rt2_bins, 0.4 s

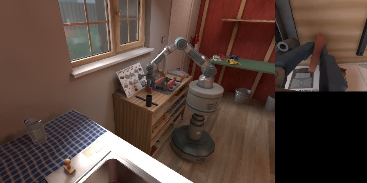R 125 598 55, 0 1 -100, -49 87 1, 21. Base. Camera -1338 847 822, 87 -7 -48, -8 -100 1

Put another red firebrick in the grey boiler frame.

0 129 128 155 128 128 128 254 128 128 128
